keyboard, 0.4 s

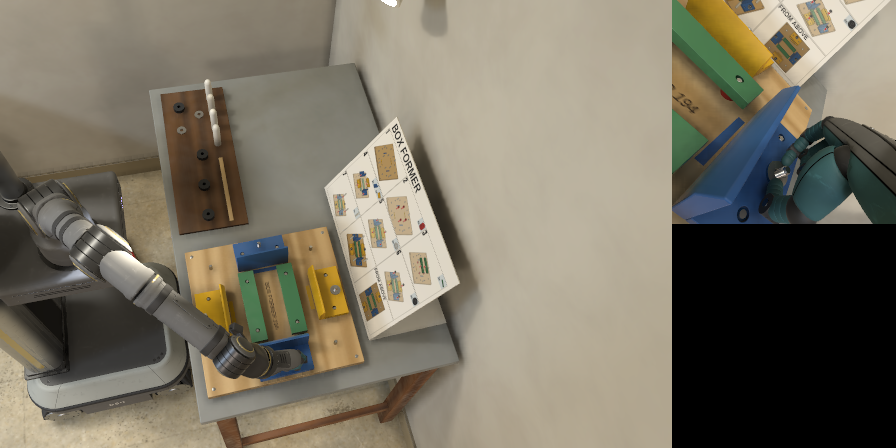R 17 1345 368, 0 100 0, 98 0 20, 9, tips 15 23 91, 15 54 92, 6 37 54. Base. Camera 1375, 8 88 47, 100 -9 0

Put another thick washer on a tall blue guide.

> d1 r11 z10 thumb -1 -7 0 index -1 8 0 middle 0 0 4
